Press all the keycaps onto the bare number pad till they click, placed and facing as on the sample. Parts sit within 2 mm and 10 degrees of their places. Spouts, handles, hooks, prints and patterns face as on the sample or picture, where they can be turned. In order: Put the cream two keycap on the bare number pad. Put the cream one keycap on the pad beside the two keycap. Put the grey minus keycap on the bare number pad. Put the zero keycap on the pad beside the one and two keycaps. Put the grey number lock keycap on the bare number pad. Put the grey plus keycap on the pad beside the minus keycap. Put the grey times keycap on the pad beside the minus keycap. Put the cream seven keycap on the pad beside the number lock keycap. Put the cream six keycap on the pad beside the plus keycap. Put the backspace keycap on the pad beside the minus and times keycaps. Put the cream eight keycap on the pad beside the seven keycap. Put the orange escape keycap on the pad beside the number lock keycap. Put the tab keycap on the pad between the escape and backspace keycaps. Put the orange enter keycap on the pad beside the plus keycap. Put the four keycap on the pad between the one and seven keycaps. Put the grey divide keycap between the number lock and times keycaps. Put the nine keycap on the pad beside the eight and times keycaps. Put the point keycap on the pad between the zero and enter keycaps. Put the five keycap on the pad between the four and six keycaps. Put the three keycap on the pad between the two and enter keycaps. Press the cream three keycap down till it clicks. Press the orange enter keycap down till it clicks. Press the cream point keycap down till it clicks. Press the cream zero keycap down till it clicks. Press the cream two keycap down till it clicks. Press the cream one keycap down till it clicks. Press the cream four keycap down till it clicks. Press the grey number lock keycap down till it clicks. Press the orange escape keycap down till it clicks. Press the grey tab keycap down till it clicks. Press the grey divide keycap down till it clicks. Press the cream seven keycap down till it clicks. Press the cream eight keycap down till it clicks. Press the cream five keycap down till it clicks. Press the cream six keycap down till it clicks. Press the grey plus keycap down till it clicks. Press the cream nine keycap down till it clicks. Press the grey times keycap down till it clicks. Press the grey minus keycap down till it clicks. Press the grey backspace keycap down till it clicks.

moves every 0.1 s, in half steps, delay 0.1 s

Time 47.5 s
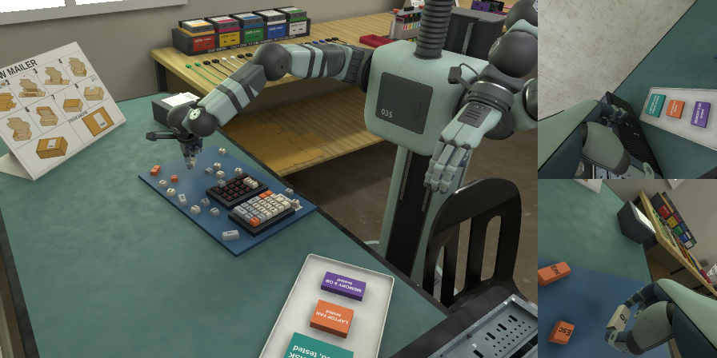C533 R453653516500600500499500600022t512516604i512564605m506537559r492534553e507573514 L576591402500600501575499566081t513510603i518411604m503411605r489410602e659549426

R602486462500450500500r500501499
R612498455501444498500
R618502451503442499500
R614504454503444499500
R606504457501448498500
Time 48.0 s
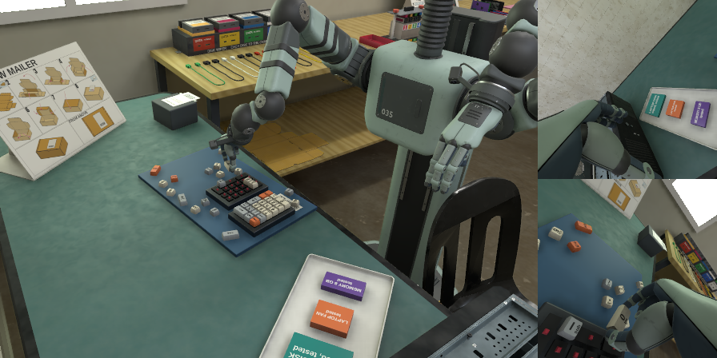C533 R484651502499600500449499586022t512516604i512564605m506537558r492535552e518553516 L576592402500600501575499566081t513510603i518411604m503411605r489410602e659549425

R579504469501462498500
R546504485501478498500
R520504494498490499500
hold
R501500503
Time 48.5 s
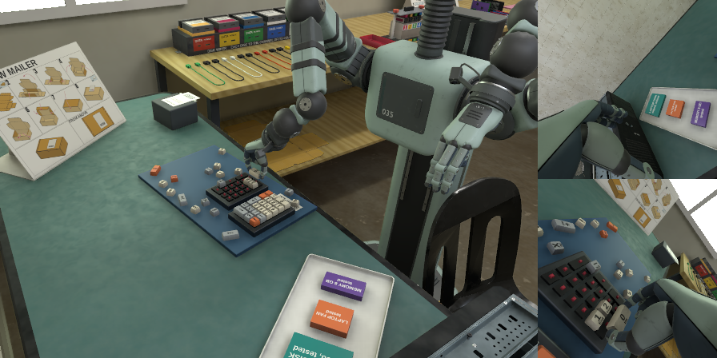C533 R496652497500600500432500574022t512516604i512564605m506537558r492535552e524551514 L576592402500600501575499566081t513510603i518411604m503411605r489410602e659549425

R501500503501500498500
hold
R501500503500500500500t500504500m500500499r500500499
R500508500t500502500i500498500
R501518498500496500500t500499500i500501500m500500501r500500501
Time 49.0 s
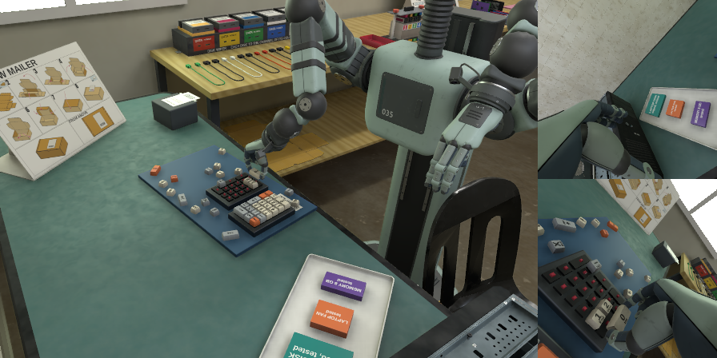C533 R496653497500600500432500574022t512516604i512564605m506537557r492535551e524551513 L576591402500600501575499566081t513510603i518411604m503411605r489410602e659549425

R501520498m500500501r500500501
R500514500t500499500i500501500
R499506502t500499500i500501500
Rt500498500i500502500
Rt500497500i500503500
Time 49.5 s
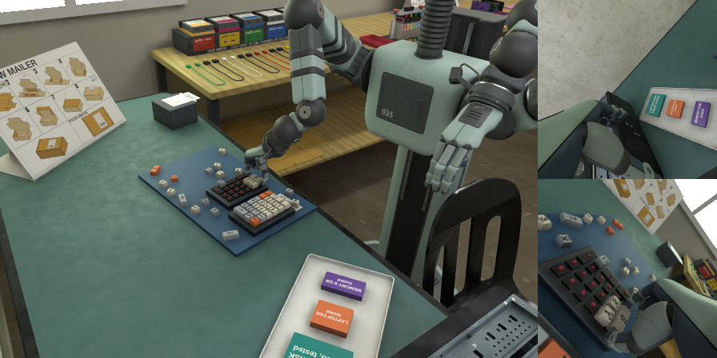C533 R496657497500600500431500573024t512514604i512566605m506537558r492535552e523554511 L576592402500600501575499566081t513510603i518411604m503411605r489410602e659549425

Rt500496500m500500502r500500501
R501492503m500500503r500499502
R501484503r500499503
R501478503m500500502
R501476503
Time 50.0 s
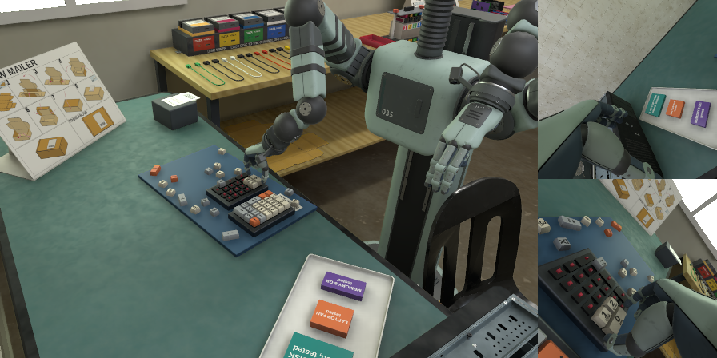C533 R496654497500600500431500573029t512511604i512568605m506537561r492534555e524551513 L576592402500600501575499566081t513510603i518411604m503411605r489410602e659549425

R501484503
R501494503
hold
hold
R508496501t500503500i500498500
R521492498500496500500t500505500i500495500
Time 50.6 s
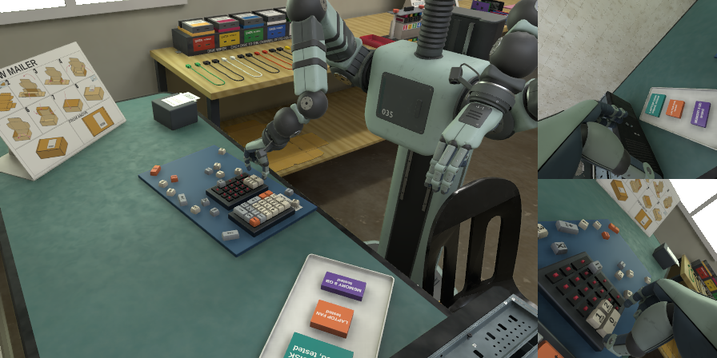C533 R497651497500600500431500573029t512511604i512568605m506537562r492534555e525550513 L576592402500600501575499566081t513510603i518411604m503411605r489410602e659549425

R550492491500490500500
R577496484499488502500t500504500i500495500
R584512482499486502500t500504500i500495500
R576528485500488500500
R548540490501492498500t501503500i501495499
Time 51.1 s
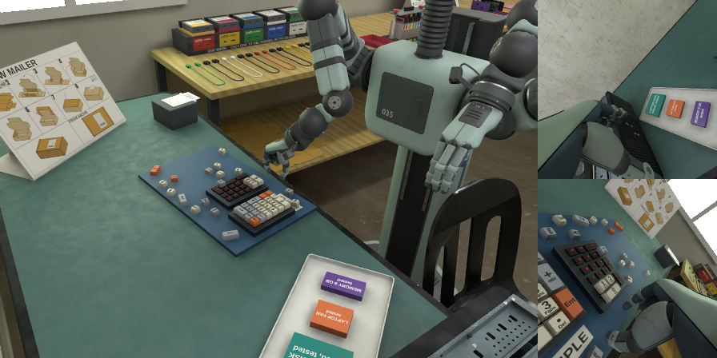C533 R514652493499600500424499565020t512517604i512561606m506537562r492534555e533550507 L576591402500600501575499566081t513510603i518411604m503411605r489410602e659549425

R521542498t501510498i501489497m500500499r500500499
R505526502t500501500i500501500m499500501r500500501
R501508503i500503501
Rr500500501
hold
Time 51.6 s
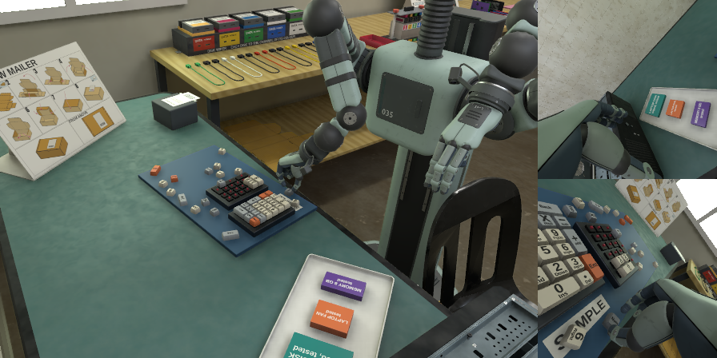C533 R518659492500600501423500563015t513520604i513559605m505537563r492534556e533554503 L576592402500600501575499566081t513510603i518411604m503411605r489410602e659549426

R499500502t500501500i499499500
R499512502500498500500t500505500i499495500
R501522503i500495500
R502518501t500504500i500494500
R502508501t500504500i501494500
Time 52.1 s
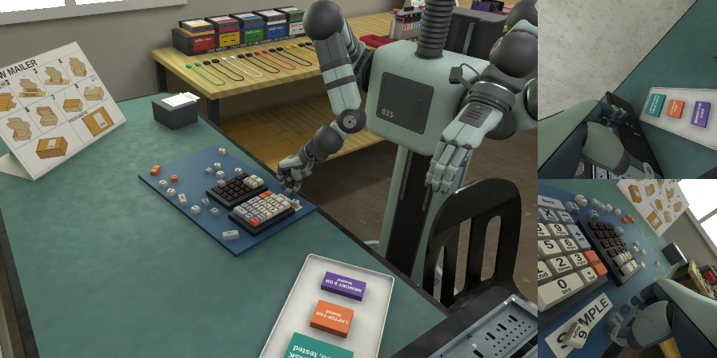C533 R519662492500600501422500563010t513523604i513555606m505537563r492534556e533557502 L576592402500600501575499566081t513510603i518411604m503411605r489410602e659549425

Ri500494500
Rt500504500i500499499
Rt501503499i501494498m500500499r500500499
R501498503t500503499m500500497r500500498
R499482502498498499500t500504499i501493499r500500497
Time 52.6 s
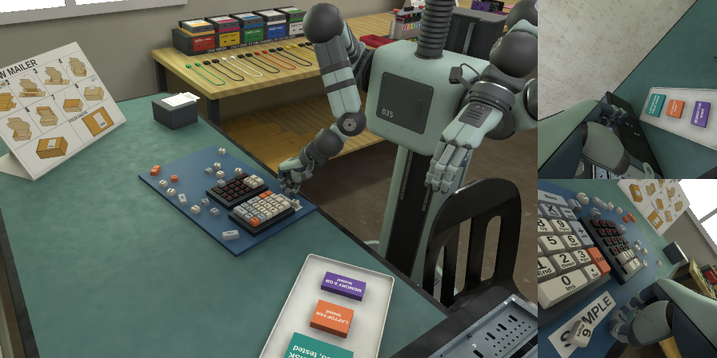C533 R519663492500600501422500563007t513525604i513553605m505537562r492534555e533557502 L576592402500600501575499566081t513510603i518411604m503411605r489410602e659549425

R493462501497492501500
R476448496500470500500i500495499m500500497r500500498
R456446491500448500500
R435464484500426500500
R421486481503408499500t501505499r500501499e454480556
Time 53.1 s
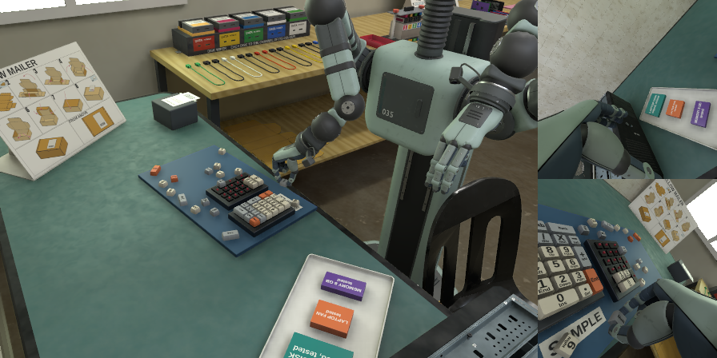C533 R512652490500600500407500537008t512524605i513551606m505537558r492534552e533546512 L576591402500600501575499566081t513510603i518411604m503411605r489410602e659549426

R417498479503404499500e435490568
R418502482501408498500e446488573
R427502483500414500500e456490570
R432502481498418499500e462498562
R447502487498436499500e467504545
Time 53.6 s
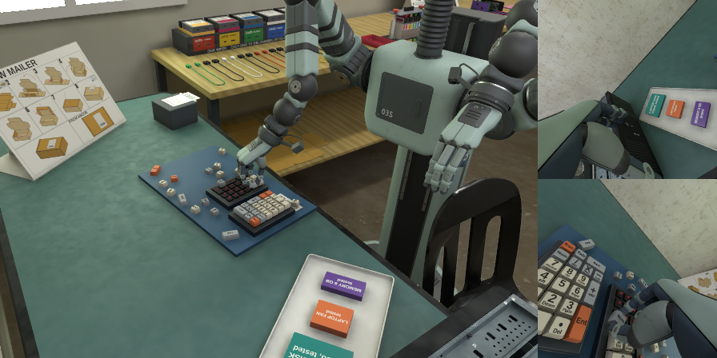C533 R490652483500600501411501454008t513524605i513551606m505537558r492535551e519543530 L576591402500600501575499566081t513510603i518411604m503411605r489410602e659549425

R466502494499460502500
R484502497500480500500
hold
hold
hold
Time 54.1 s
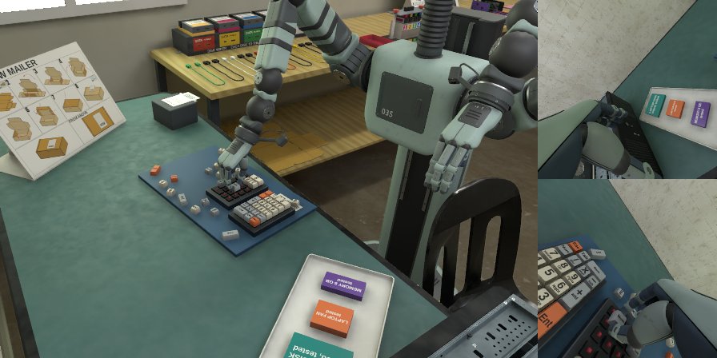C533 R483652482500600500426500432008t513524605i513551606m505537558r492535551e515544534 L576592402500600501575499566081t513510603i518411604m503411605r489410602e659549425

hold
R502500501
hold
R502500501
R502500501
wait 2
R500510500t500503499i500497499
R500518500500502500500t500501500i500499500
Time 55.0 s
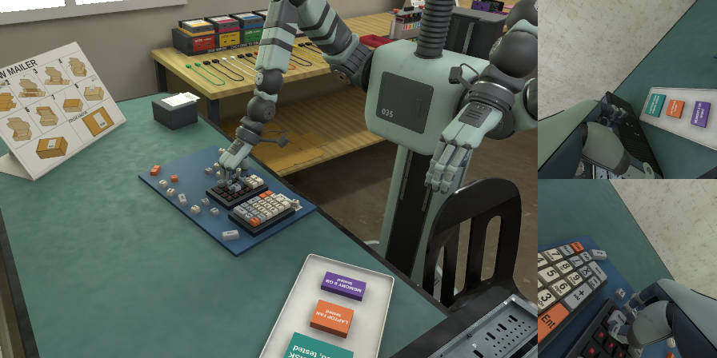C533 R484652481500600500426500432008t513524605i513551606m505537558r492535551e515545533 L576591402500600501575499566081t513510603i518411604m503411605r489410602e659549425

R500516500t500499500i500501500
R499510502
Rt500499500i500501500
R501500503t500499500i500502500
Rt500496500i499504500
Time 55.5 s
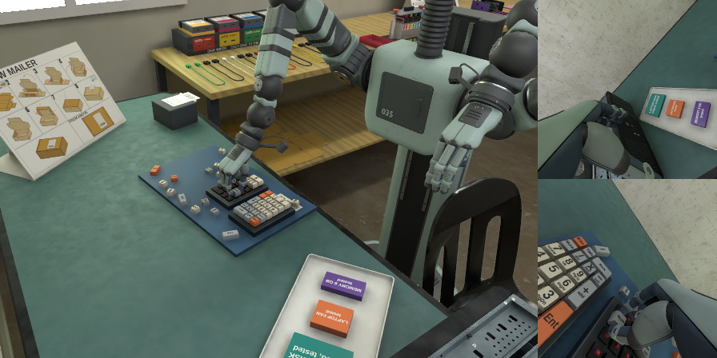C533 R483656481500600500426500433010t512522605i513552606m505537558r492535551e514547532 L576591402500600501575499566081t513510603i518411604m503411605r489410602e659549425

R502498501t500494500i499508500m500500502r500500502
R499488502t500496500r500499503
R497478503t500499500r500499503
R483476504500506500500t500501500i500501500m500500502
R464478502499512502500r500500501
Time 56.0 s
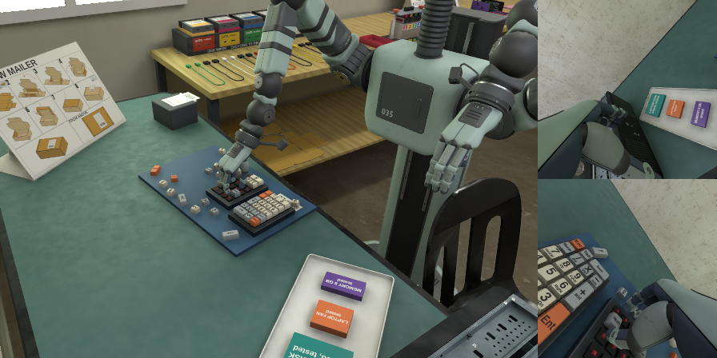C533 R483653481500600500425500433018t512518605i512560606m505537560r492534554e515545533 L576591402500600501575499566081t513510603i518411604m503411605r489410602e659549425

R438488501500520500500r500500501
R416496502500528500500m500500501
R406498505498532499500m500500501
R404500506499532502500
R417512505499528502500m500500501
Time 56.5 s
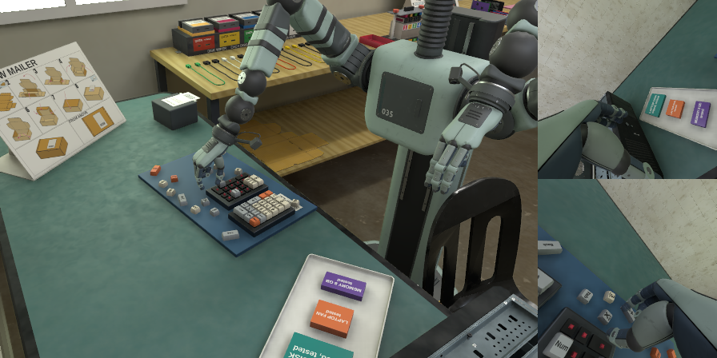C533 R462651481500600500412500453017t512518605i512560606m505537561r492534555e511550531 L576592402500600501575499566081t513510603i518411604m503411605r489410602e659549425

R435526504499522502500
R459536504500514500500
R482538501500506500500
R496524500499502502500
hold
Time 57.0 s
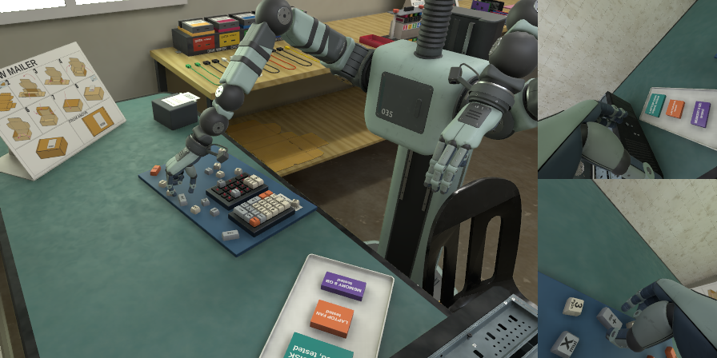C533 R449659482500600500406501467017t512518605i512560606m505537562r492534555e506560526 L576592402500600501575499566081t513510603i518411604m503411605r489410602e659549425

hold
hold
R501510503t500503500i500495500
R501520503t500506500i500492500
R499516502t500506500i501492500
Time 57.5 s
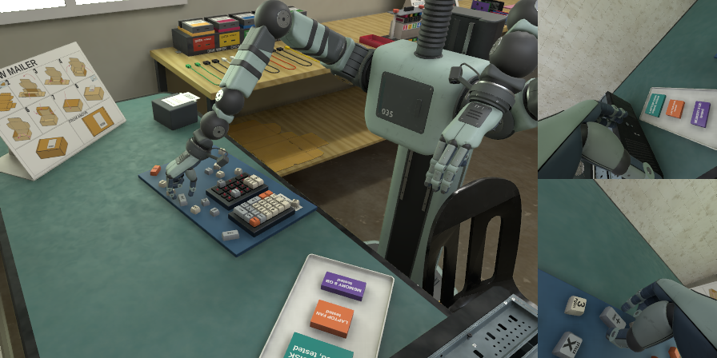C533 R449661482500600500406500466015t512520605i512558606m505537562r492534555e505561525 L576591402500600501575499566081t513510603i518411604m503411605r489410602e659549425

R500506500t500506499i501491499
Rt500505499i501492499
Rt501503499i501494498
Rt500504499i501493498m500500498r500500498
R503498503i501494498m500500497
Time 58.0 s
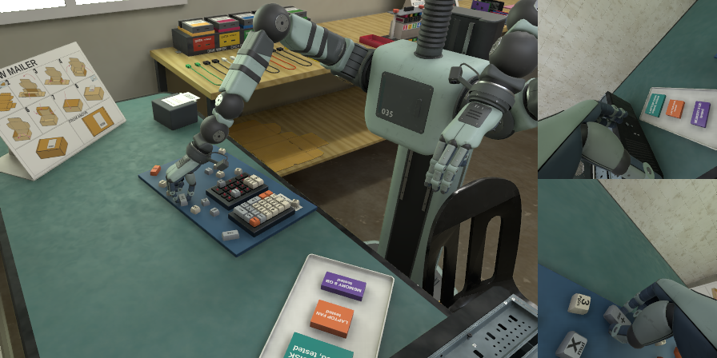C533 R449663481500600500406500467008t513524605i513551606m505537562r492534555e505562525 L576591402500600501575499566081t513510603i518411604m503411605r489410602e659549425

R503482503500498500500t500505499r500500498
R505462504500492500500m500500497r500500498
R516448509500474500500
R526446516500454500500
R536464522501432498500t501505499r500501499
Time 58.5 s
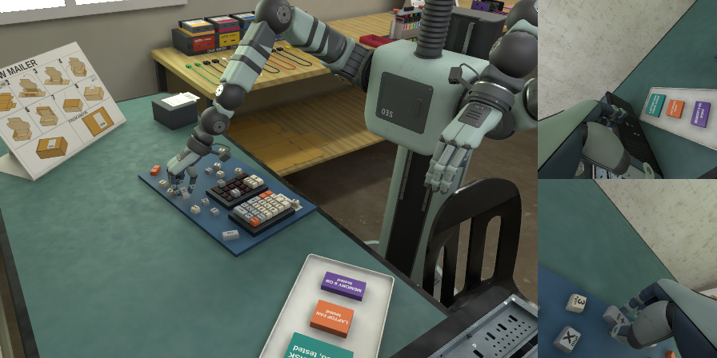C533 R451654482500600500412500453008t512523605i513551606m505537558r492534552e507554533 L576592402500600501575499566081t513510603i518411604m503411605r489410602e659549425

R545488526499416497500
R547498527499412497500
R547500527501410498500
R550500526500408500500
R550500526500410500500
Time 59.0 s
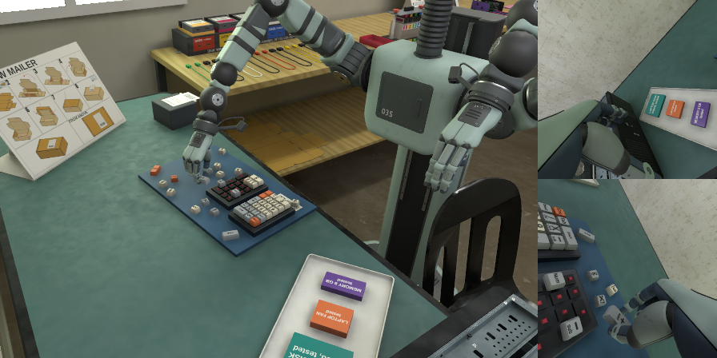C533 R464651489500600500472500404008t513523605i513551606m505537558r492535551e504553548 L576591403500600501575499566081t513510603i518411604m503411605r489410602e659549425

R549500528501410498500
R547500527501410498500
R544500524501416498500
R540502522501426498500
R530504516500448500500
